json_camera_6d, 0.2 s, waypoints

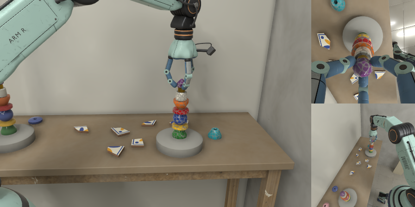R 87 -67 921, -1 93 36, -65 27 -71, 29, tips 0 -23 146, 19 12 146, -18 11 146. Base. Camera 514, 1 -93 -37
{"arm": {"position": [0.087, -0.067, 0.921], "rotation": [0.756, 0.243, -0.608, -0.654, 0.271, -0.706], "gripper": 0.029, "thumb": [0.000, -0.023, 0.146], "index": [0.019, 0.012, 0.146], "middle": [-0.018, 0.011, 0.146]}, "base": [0.000, 0.000, 0.000]}

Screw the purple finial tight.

{"arm": {"position": [0.086, -0.067, 0.921], "rotation": [0.865, 0.186, -0.466, -0.502, 0.312, -0.807], "gripper": 0.031, "thumb": [0.000, -0.026, 0.146], "index": [0.021, 0.012, 0.146], "middle": [-0.021, 0.013, 0.146]}, "base": [0.000, 0.000, 0.000]}
